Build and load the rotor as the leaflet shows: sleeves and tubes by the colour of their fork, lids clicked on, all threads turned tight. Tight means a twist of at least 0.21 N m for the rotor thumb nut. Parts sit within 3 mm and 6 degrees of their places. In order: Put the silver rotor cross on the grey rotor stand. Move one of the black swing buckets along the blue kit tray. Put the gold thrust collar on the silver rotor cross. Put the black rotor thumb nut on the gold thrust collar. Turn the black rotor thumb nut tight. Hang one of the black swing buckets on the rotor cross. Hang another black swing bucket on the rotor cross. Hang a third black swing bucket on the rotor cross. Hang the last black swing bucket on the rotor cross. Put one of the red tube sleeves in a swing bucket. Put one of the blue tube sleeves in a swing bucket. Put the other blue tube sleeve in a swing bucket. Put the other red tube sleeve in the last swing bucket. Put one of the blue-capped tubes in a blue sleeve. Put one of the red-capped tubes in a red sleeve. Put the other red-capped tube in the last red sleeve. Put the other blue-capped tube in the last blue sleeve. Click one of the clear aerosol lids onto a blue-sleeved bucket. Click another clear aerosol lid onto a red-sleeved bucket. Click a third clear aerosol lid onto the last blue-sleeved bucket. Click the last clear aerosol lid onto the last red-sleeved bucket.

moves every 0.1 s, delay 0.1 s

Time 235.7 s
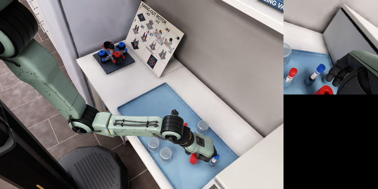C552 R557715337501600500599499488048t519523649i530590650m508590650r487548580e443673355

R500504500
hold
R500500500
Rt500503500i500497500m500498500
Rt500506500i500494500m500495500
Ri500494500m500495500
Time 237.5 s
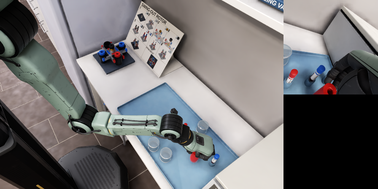C552 R555706339503600500599497489029t520531649i531579650m508580650r487548574e442673356

R474472543500490500500t501514496i498492498m500494498r500501497
R471482549500488500500t501514497r500501497
R470489551500488501500r500501497
R470493551501488501500
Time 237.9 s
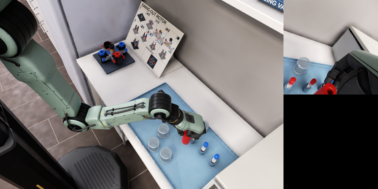C552 R544695358503600499600497505029t520531649i531579650m508580650r487550570e433675360

R470495551501487501500r500501498
R469495552501487501500
R469495553501487501500
R469495552501488501500
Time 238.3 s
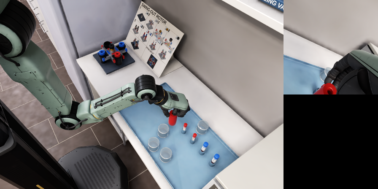C552 R530693380503600500597497524029t520531649i531579650m508580650r486551568e423676362

R469496552501488501500
R469496552501487501500
R469495552501487501500
R469495552501487501500
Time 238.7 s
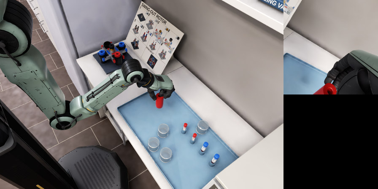C552 R518691400502600500592498539029t520531649i531579650m508580650r486551568e419676363

R470495552501487501500
R469495552501488501500
R469495552501488500500
R469495552501487500500
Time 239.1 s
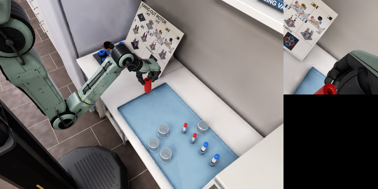C552 R502688426502600500582498557029t520531649i531579650m508580650r486551568e419676364

R469495553501487501500
R470495552501487501500
R470496552501487501500
R469495552501488501500
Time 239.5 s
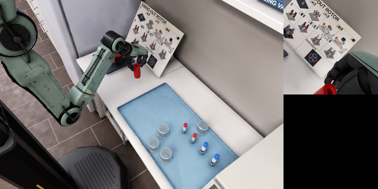C552 R489686448502600500569498572029t520531649i531579650m508580650r486551568e423676370

R469495552501488501500
R469495552501487501500
R469495553501487501500
R469495553501488501500
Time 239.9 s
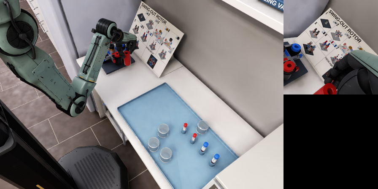C552 R475684471502600501555499584029t520531649i531579650m508580650r486551568e426674382

R469494552501488500500
R469494552501487500500
R469495552501487501500
R469496552501488501500
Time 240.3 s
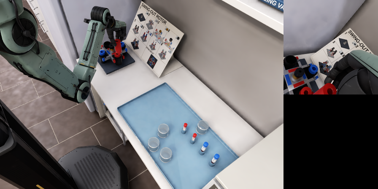C552 R461681494501600501538499593029t520531649i531579650m508580650r486551568e428669397

R469499553501488500500
R470503552501487500500
R472512546501489501500
R477520538502491501500
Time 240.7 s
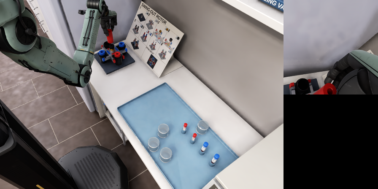C552 R447682516501600501520499598029t520531649i531579650m508580650r486551568e427662412

R486525523502494500500
R494525509
R499516502
hold
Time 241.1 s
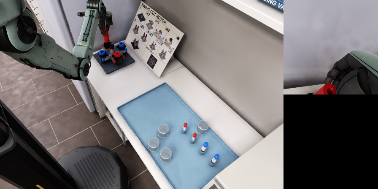C552 R442692525501600501513499599029t520531649i531579650m508580650r486551568e426662413

hold
hold
R499501500501500501500
R499503500
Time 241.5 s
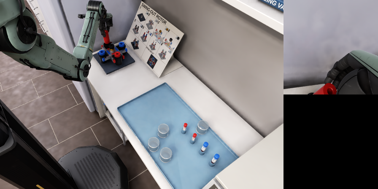C552 R442693525500600502513498599029t520531649i531579650m508580650r486551568e426662413

R500509500500500501500
R500516500
R500521500
R500523500
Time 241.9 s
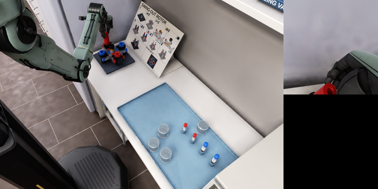C552 R442698525499600502513498599029t520531649i531579650m508580650r486551568e426663411

R500522500
R500521500
R500518500
R500513499
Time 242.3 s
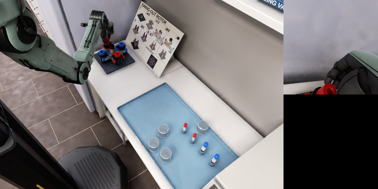C552 R442708525499600502513498599029t520531649i531579650m508580650r486551568e426664410

R500507499
hold
hold
Rt500507498i500496499m500497499
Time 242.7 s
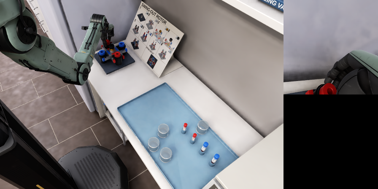C552 R442710525499600503513498599029t520531649i531579650m508579649r486551568e426664409

Rt500499500i500499500m500499500
R500500500i500501500m500501500
hold
Rt500500499i500501500m500502500
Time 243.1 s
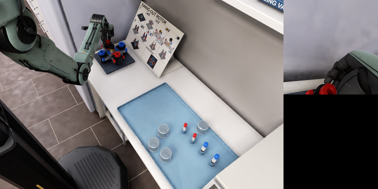C552 R442710525499600503513498599031t520529649i531579650m508580649r486551568e426664409

Rt500499500i500502500m500502500
Rt500495500i499506500m500506500r500500501
Rt500494500i499508499m500510500r500498506
Rt500496500m500507501r500497507
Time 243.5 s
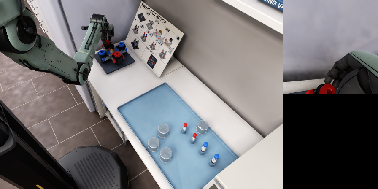C552 R442710525499600502513498599039t520526649i531584650m508585649r486551568e426664409

Ri500502500m500502501r500498508
Rr500500506
Rm500498500
Rr500500502
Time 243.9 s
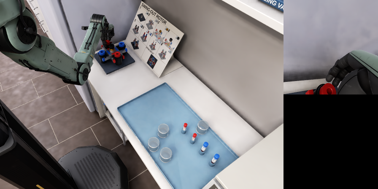C552 R442710525499600502513498599046t519524649i530588650m508589650r487548578e426664409

R500499500
R500494500r500500501
R500484500
R504476494500501500500
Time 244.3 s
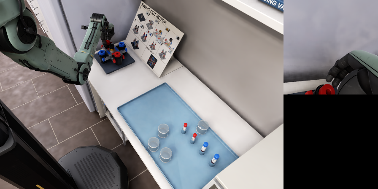C552 R442708525499600503513498599045t519524649i530588650m508588650r487548579e426664409

R512471483500504500500
R521475469500508500500
R529483458500510500500
R534493451499512500500
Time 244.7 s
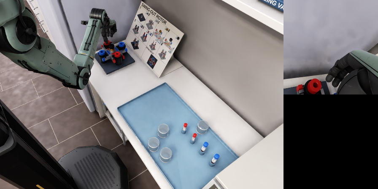C552 R451697513500600504524497597045t519524649i530588650m508588650r487548580e427668401

R535498449499513500500
R536500449499513500500
R536502448499512500500
R535502448499513500500
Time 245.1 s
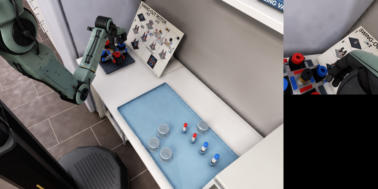C552 R466696490500600504542497591045t519524649i530588650m508588650r487548580e426673386

R535502448498513500500
R535502449498513499500
R536502449499513499500
R536502449499513500500
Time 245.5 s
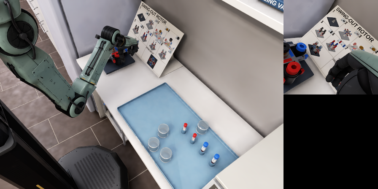C552 R482696468500600503559497580045t519524649i530588650m508588650r487548580e424675374

R535502448499513500500
R535502448499512499500
R536502449499512499500
R536502449498513500500
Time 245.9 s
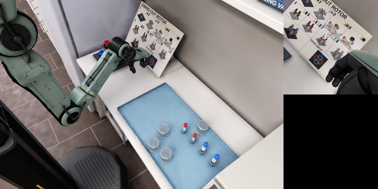C552 R498697445501600503573497568045t519524649i530588650m508588650r487548580e421676366

R536502449498513500500
R535502449499513499500
R535501448499513499500
R536501448499513499500
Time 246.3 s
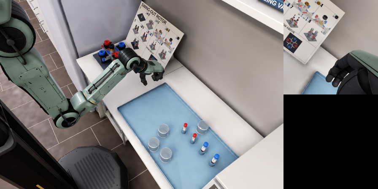C552 R514697422501600503585498552045t519524649i530588650m508588650r487548580e421676364

R536502449499513499500
R536502449498513500500
R536502449498513500500
R536501448499513499500
